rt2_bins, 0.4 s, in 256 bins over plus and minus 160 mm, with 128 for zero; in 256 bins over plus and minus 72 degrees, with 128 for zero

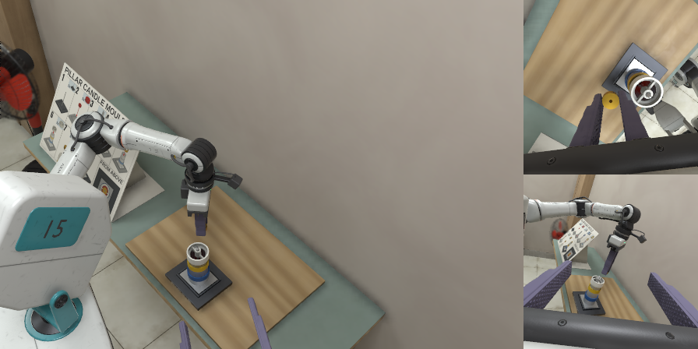R 345 -121 329, 24 97 -10, 95 -21 24, 128. L 452 202 175, 0 0 -100, -51 -86 0, 27. Camera 126 -575 1291, 36 57 -74, 88 -47 6

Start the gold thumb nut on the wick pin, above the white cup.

0 128 128 128 128 128 128 0 104 91 147 128 128 128 214
